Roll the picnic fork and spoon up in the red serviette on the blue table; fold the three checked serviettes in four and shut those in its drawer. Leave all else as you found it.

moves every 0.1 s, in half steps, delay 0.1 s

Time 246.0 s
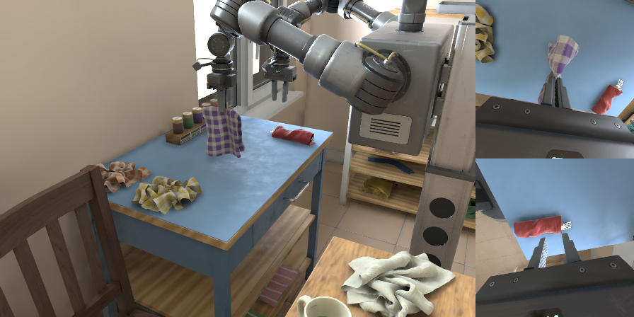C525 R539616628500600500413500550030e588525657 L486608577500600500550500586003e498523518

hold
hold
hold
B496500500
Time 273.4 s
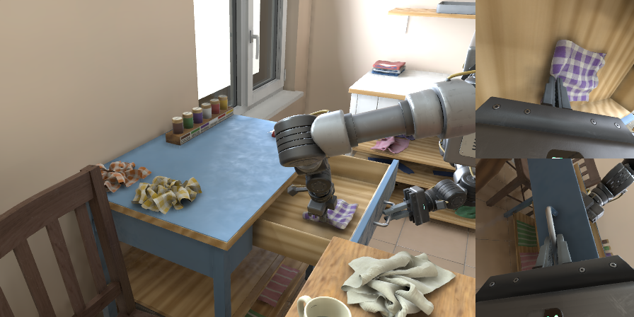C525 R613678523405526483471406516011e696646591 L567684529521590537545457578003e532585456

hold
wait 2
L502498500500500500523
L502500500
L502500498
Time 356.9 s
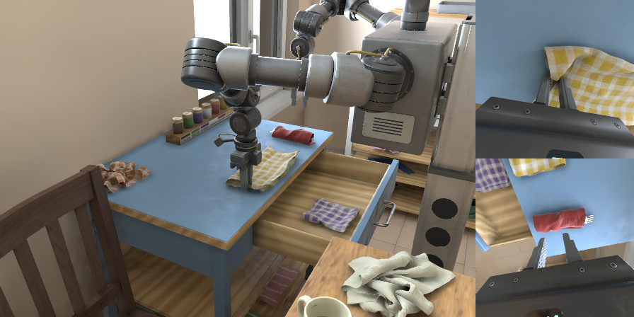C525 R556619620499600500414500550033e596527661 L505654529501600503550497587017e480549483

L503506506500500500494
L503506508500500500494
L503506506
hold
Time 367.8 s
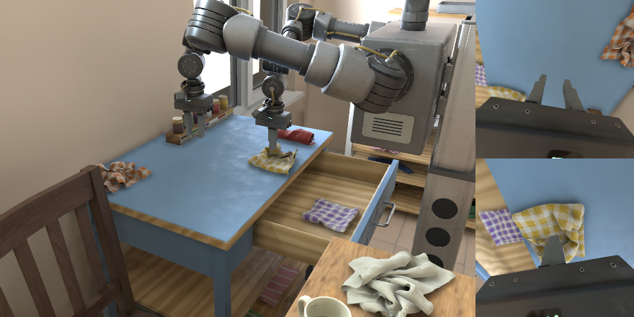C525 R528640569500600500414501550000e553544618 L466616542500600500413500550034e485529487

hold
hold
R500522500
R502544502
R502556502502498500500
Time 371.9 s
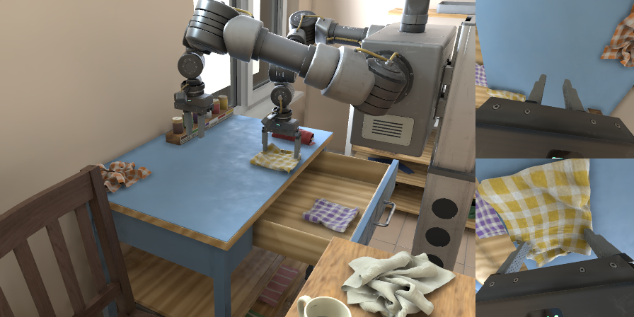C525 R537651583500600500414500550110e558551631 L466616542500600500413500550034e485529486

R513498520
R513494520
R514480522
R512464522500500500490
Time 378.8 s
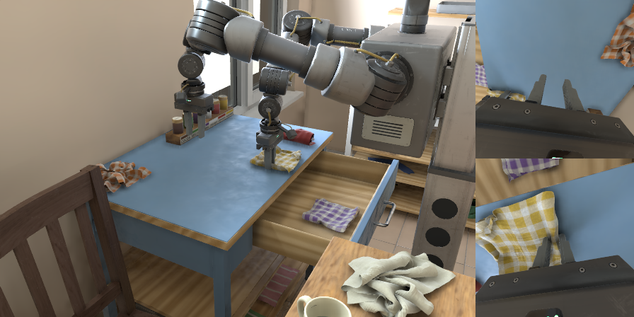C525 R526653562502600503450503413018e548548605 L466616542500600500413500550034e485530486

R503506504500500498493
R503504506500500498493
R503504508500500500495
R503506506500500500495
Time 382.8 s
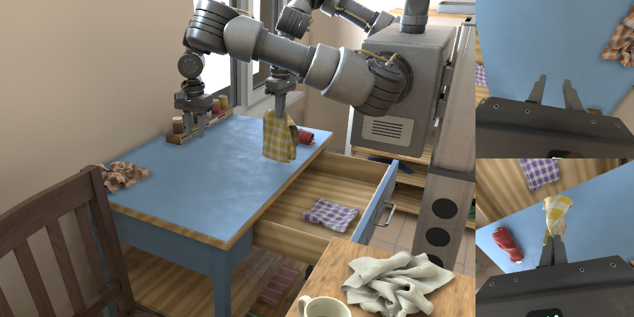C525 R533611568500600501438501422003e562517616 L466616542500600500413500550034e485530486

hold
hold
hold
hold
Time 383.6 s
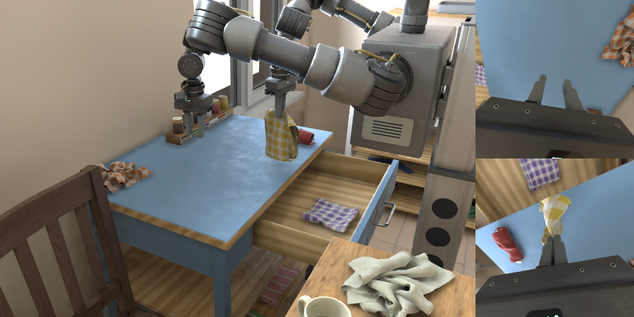C525 R533611568500600501438501421003e562517616 L466616542500600500413500550034e485530486

hold
hold
hold
hold
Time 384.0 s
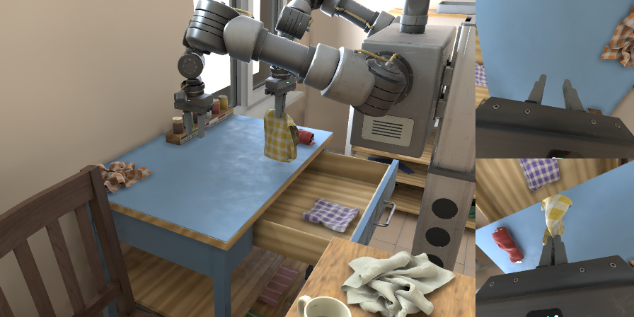C525 R533611568500600501438501421003e562517616 L466616542500600500413500550034e485530486

hold
hold
hold
hold
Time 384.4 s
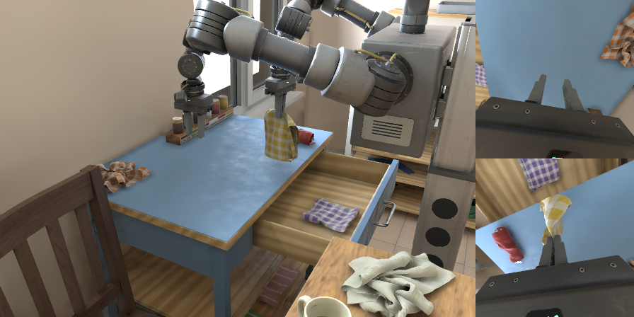C525 R533611568500600501438501421003e562517616 L466616542500600500413500550034e485530486

hold
hold
hold
hold
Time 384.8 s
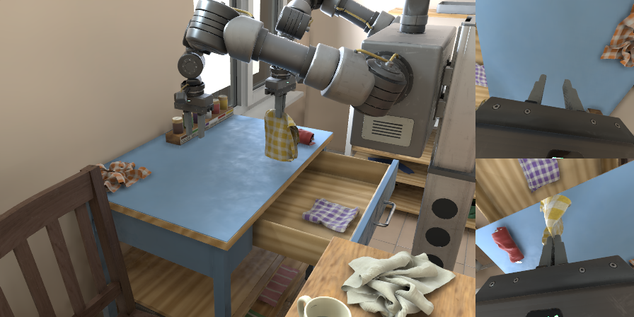C525 R533611568500600501438501421003e562517616 L466616542500600500413500550034e485530486

hold
hold
hold
hold
R514498502498486498500
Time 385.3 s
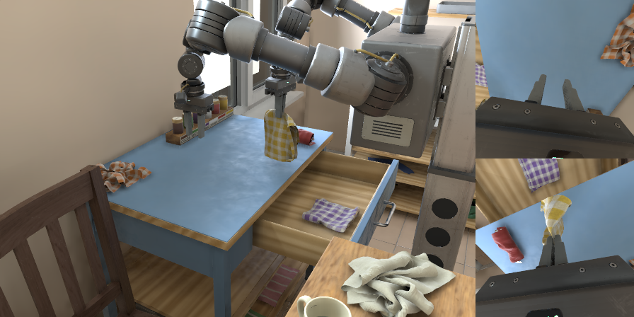C525 R533611568500600501438501421003e562517616 L466616542500600500413500550034e485530486

R529498502498470498500
R535498503496464499500
R535498503495464497500
R533498505497466496500
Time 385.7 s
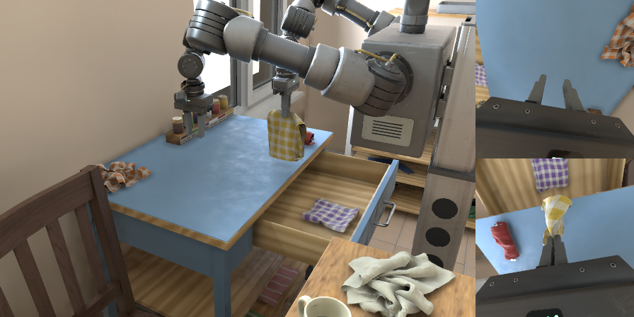C525 R539610568502600498456499410003e563517619 L466616542500600500413500550034e485530486

R533498503497466496500
R535496503495464497500
R535498503496464499500e512492514
R535498503496466499500e512490510
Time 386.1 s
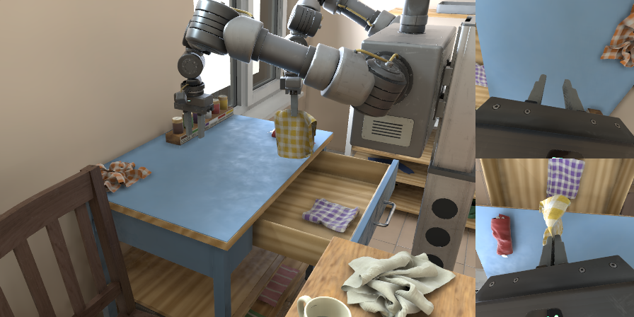C525 R546610569504600497481498402003e566516623 L466616542500600500413500550034e485530486

R535498503495466497500
R533498503495464497500
R533498503497464496500
R535498503497466496500
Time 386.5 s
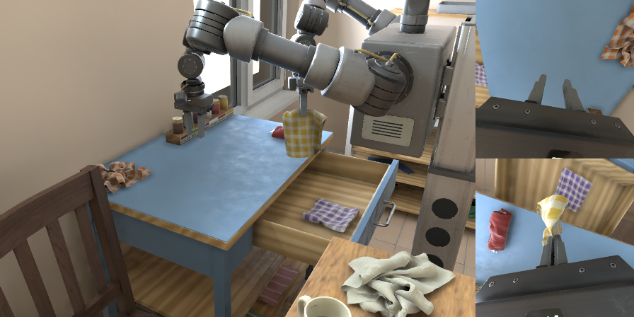C525 R553610569507600495507495400003e568514626 L466616542500600500413500550034e485529486

R535498505495466497500
R532500511494466499500
R527504518494466499500
R525508520494466499500
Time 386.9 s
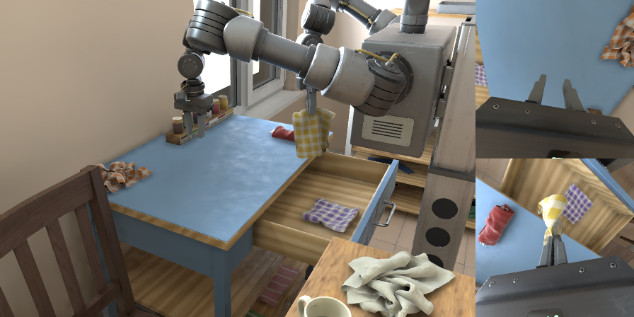C525 R560610571510599494532491406003e570514629 L466616542500600500413500550034e485529486

R525508520493466497500e516504526
R527506520493466497500
R527506520494466499500
R527506520492466499500
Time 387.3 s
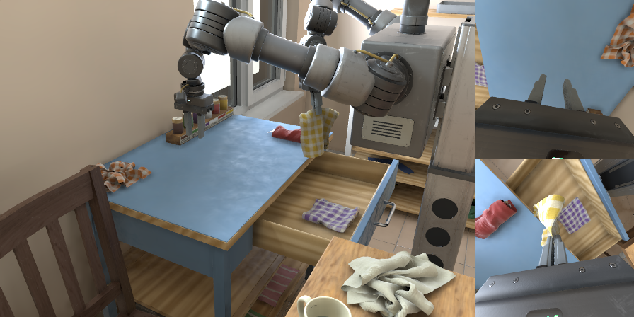C525 R566611575513599492555486418003e573515634 L466616542500600500413500550034e485530486

R527506520492466499500
R527506520494466499500
R525506520494466499500
R527506520493464497500
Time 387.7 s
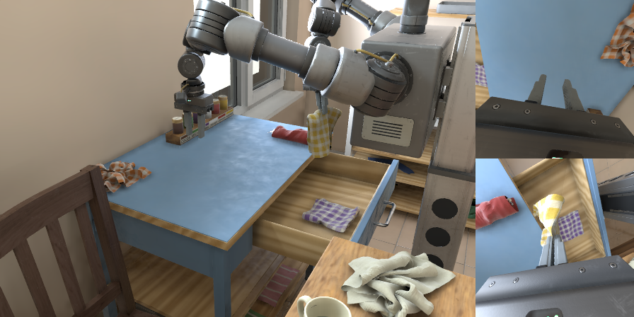C525 R571613580515598490574482435003e577518640 L466616542500600500413500550034e485530486

R525510520494468499500
R522526523496480499500
R518542526e499532520
R514550526
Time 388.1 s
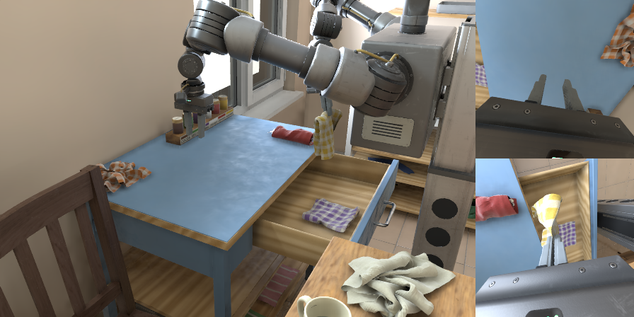C525 R577617584519598490585479451003e579522646 L466616542500600500413500550034e485530486

R514550526
R516550526
R514548524
R508544515
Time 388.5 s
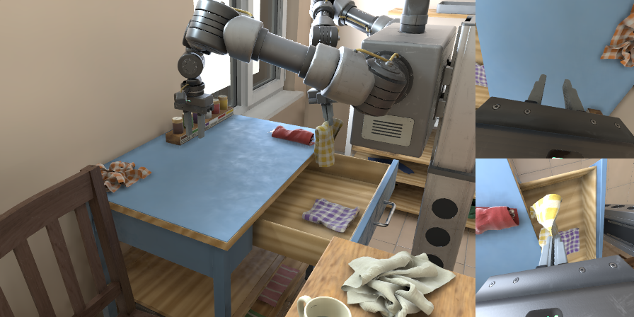C525 R580628590519598490584478451003e579531650 L466616542500600500413500550034e485529486

R503540506
R498538502
R498538500
R498538502e490530498
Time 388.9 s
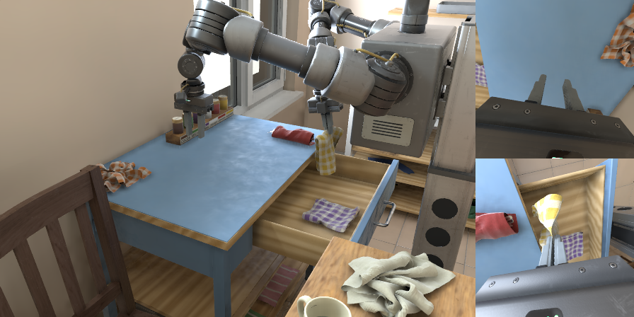C525 R580636592519598490584478451003e578540653 L466616542500600500413500550034e485529486

R498538502
R498538502
R498536502
R500522502
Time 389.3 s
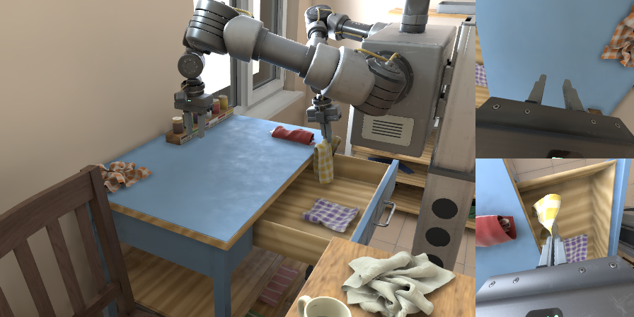C525 R580644592519598490584478451003e576548652 L466616542500600500413500550034e485529486

hold
R500498500500500502500
hold
hold
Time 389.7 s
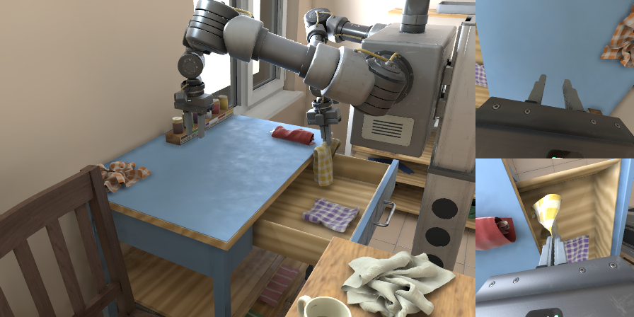C525 R580647592518598490585479451003e576551653 L466616542500600500413500550034e485529486

R500500500
hold
hold
hold
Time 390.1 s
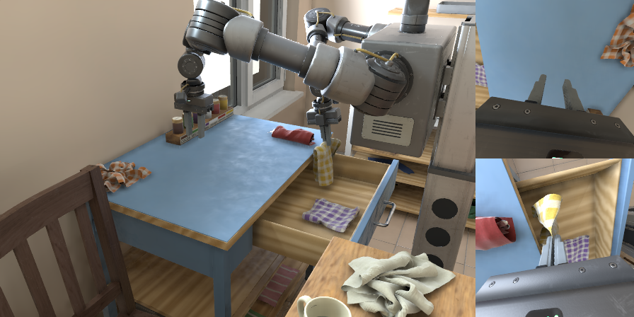C525 R580647592518598490585479451003e576551653 L466616542500600500413500550034e485529486

hold
hold
hold
hold
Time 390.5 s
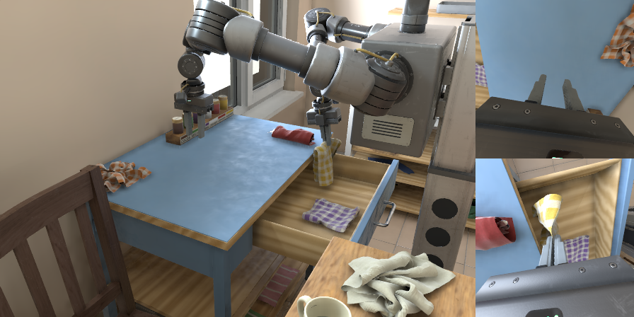C525 R580647592518598490585479451003e576551653 L466616542500600500413500550034e485529486

hold
hold
R505516495
R513530492
R517536489
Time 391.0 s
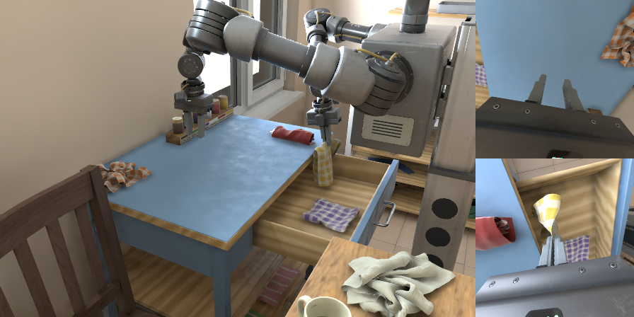C525 R580648592518598490585479451003e575552652 L466616542500600500413500550034e485529486

R517534489
R524530486
R533524481
R537522478
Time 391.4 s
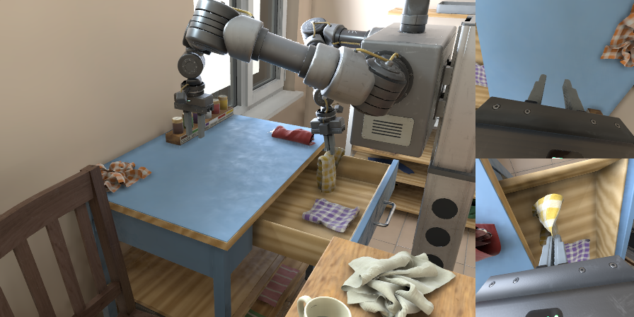C525 R584655589518598490585479451003e573560651 L466616542500600500413500550034e485529486

R537522478
R535524480e485536482
R532526483498500498500e492534485
R530526483497500496500
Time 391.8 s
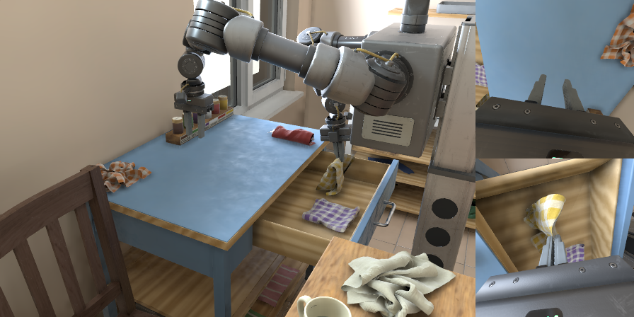C525 R592660585518598490585479451003e570568647 L466616542500600500413500550034e485529486

R530526483
R530526483498500498500
R532528483497500496500
R530530483
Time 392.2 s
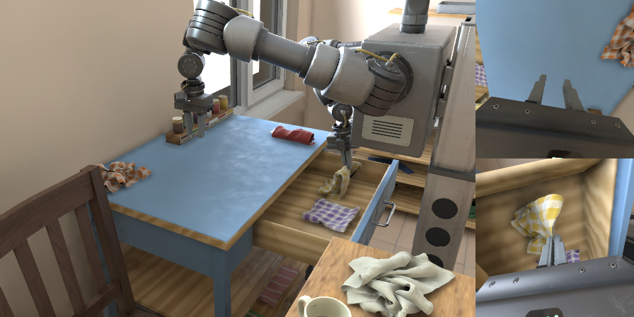C525 R598666581520597488584477451003e569577644 L466616542500600500413500550034e485529486

R528532484500500498500
R528534484499500496500
R528534484
R528532484498500498500
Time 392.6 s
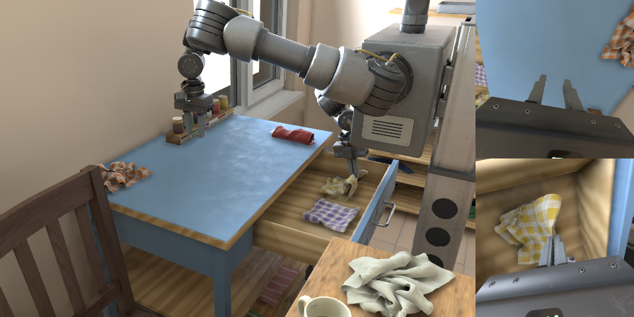C525 R605673578523597487583474451003e570587641 L466616542500600500413500550034e485529486

R528532484498500498500
R528530486e519550493
R526528484e525556492
R524526486e525550490
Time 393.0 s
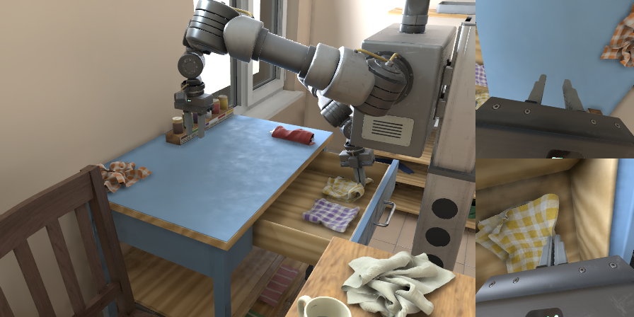C525 R610679575524596486583473452003e573598639 L466616542500600500413500550034e485530486

R522524486
R515516492
hold
hold
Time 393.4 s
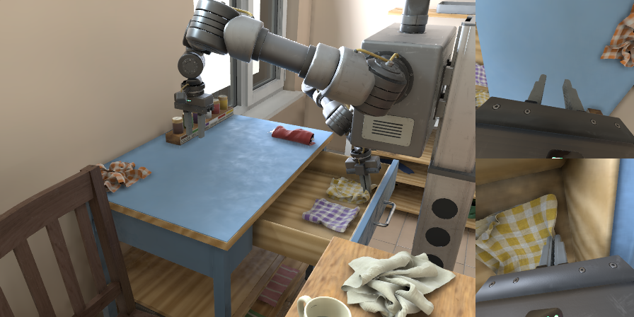C525 R615685572524596486583472452003e577606637 L466616542500600500413500550034e485529486

hold
R500498500500500500523
hold
hold
hold
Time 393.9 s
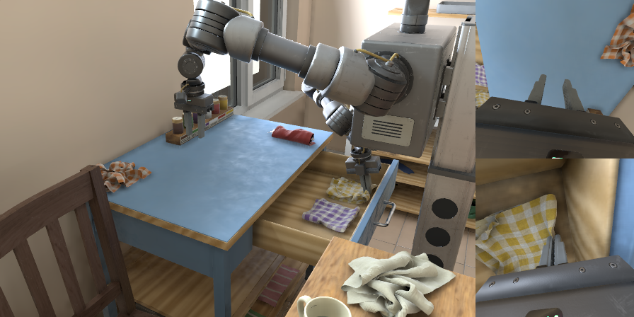C525 R615685572524596486583473452003e577606637 L466616542500600500413500550034e485529486

hold
hold
hold
hold
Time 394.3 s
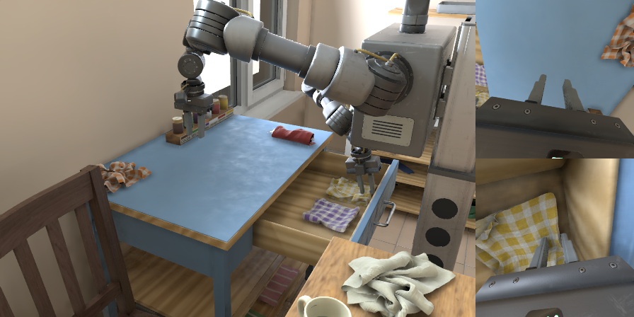C525 R615685572524596486583473452026e577606637 L466616542500600500413500550034e485529486

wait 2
R500498500
hold
R498490502500498498504
R493476505
R489466506498500498500
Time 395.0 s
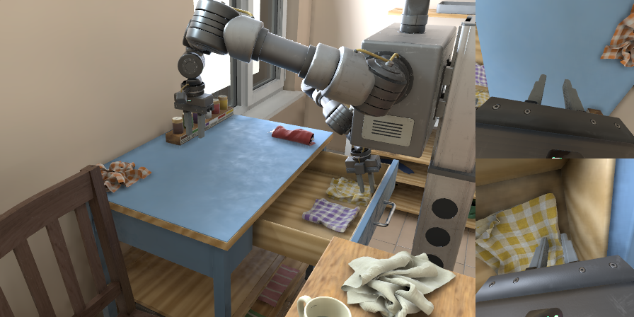C525 R615683572525596486583472452026e576605637 L466616542500600500413500550034e485529486

R489464508
R480464513
R467460519
R457460525502500502500
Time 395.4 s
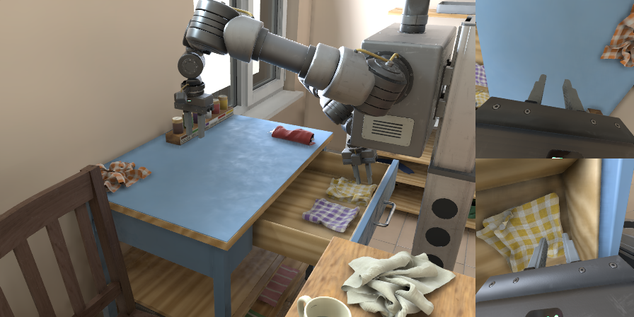C525 R612676574525596485583471452030e573597640 L466616542500600500413500550034e485529486

R453460525
R452460528502500502500
R454462527501500504500
R465470522
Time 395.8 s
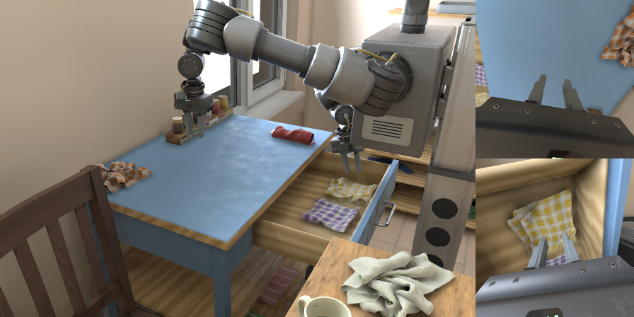C525 R601667580523596487584473452030e572584645 L466616542500600500413500550034e485529486

R483486509
hold
R500500500
hold
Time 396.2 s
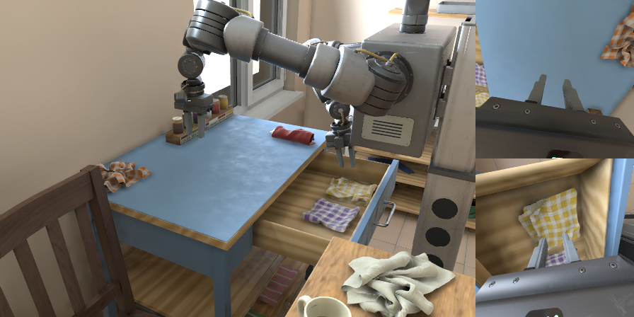C525 R597664582523596486584474452030e573578648 L466616542500600500413500550034e485529486

R500516488505500507540e472510466
R496544462513500518540e437546407
R493562442518500526540e417570353
R492566434519500529540e414562309
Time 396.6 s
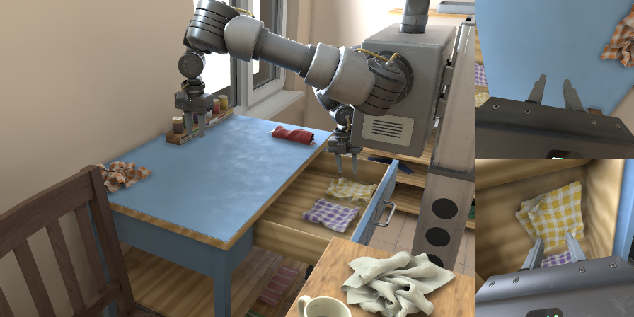C525 R597670577514599492585484451051e567582640 L466616542500600500413500550034e485529486

R494550448514500526528e437542330
R496522474e474516411
Re495502479
hold
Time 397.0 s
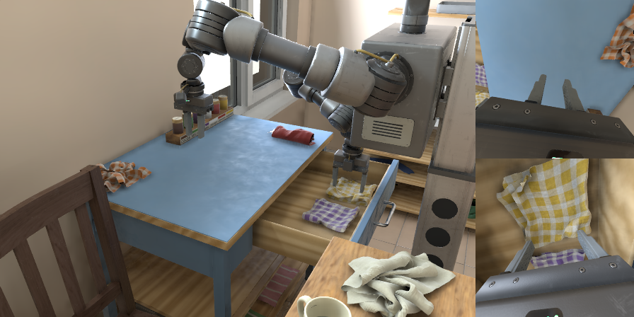C525 R596678568500600501587500450086e554591609 L466616542500600500413500550034e485529486

R500500502
hold
hold
hold
